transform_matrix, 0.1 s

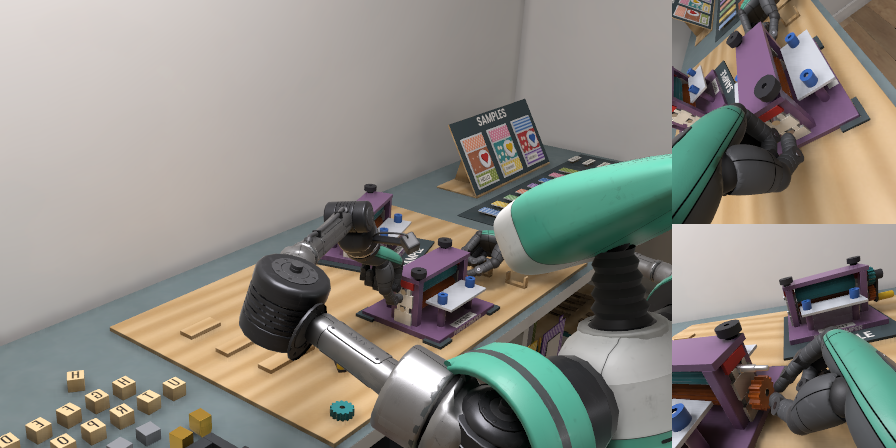R 665 -303 873, 0 84 -54, 95 16 26, 0, tips 16 38 123, 17 54 123, 6 43 74, -10 40 66, -21 39 59. L 601 -44 893, 0 1 -100, -38 93 1, 0, tips 35 -64 103, 21 -42 63, 5 -41 64, -10 -37 58, -22 -37 54. Base. Camera -420 806 1566, 75 -55 -37, -58 -81 2
right matrix: -0.303 0.953 0.001 0.665 0.511 0.161 0.844 -0.303 0.804 0.256 -0.536 0.873; gripper: 0.000; thumb: 0.016 0.038 0.123; index: 0.017 0.054 0.123; middle: 0.006 0.043 0.074; ring: -0.010 0.040 0.066; little: -0.021 0.039 0.059
left matrix: -0.926 -0.378 -0.002 0.601 -0.378 0.926 0.011 -0.044 -0.002 0.011 -1.000 0.893; gripper: 0.000; thumb: 0.035 -0.064 0.103; index: 0.021 -0.042 0.063; middle: 0.005 -0.041 0.064; ring: -0.010 -0.037 0.058; little: -0.022 -0.037 0.054
base: 0.000 0.000 0.000

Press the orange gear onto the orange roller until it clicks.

right matrix: -0.303 0.953 0.001 0.665 0.511 0.162 0.844 -0.302 0.804 0.256 -0.536 0.872; gripper: 0.003; thumb: 0.015 0.032 0.125; index: 0.015 0.061 0.126; middle: 0.006 0.043 0.075; ring: -0.010 0.040 0.067; little: -0.021 0.039 0.060
left matrix: -0.925 -0.380 -0.002 0.603 -0.380 0.925 0.011 -0.052 -0.003 0.010 -1.000 0.892; thumb: 0.035 -0.065 0.102; index: 0.021 -0.042 0.064; middle: 0.005 -0.040 0.064; ring: -0.010 -0.038 0.058
